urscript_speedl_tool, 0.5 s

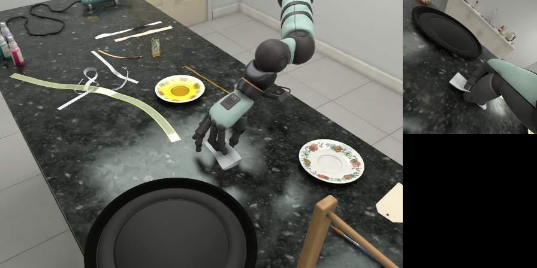R 56 607 667, -5 100 -4, -84 -6 -54, 4, tips 15 36 125, 21 55 125, 5 55 125, -16 106 122, -40 102 103. Base. Camera 624, -1 65 76, 100 1 0

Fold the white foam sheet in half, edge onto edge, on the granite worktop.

speedl(in_tool([-0.001, 0.001, 0.001, 0.00, 0.00, 0.00]), a=5)
rq_move(199)
set_thumb([0.001, -0.049, 0.001])
set_index([0.000, 0.000, 0.000])
set_middle([0.000, 0.000, 0.000])
set_ring([0.000, 0.000, 0.000])
set_little([0.000, 0.000, 0.000])
set_base([0.000, 0.000, 0.000])
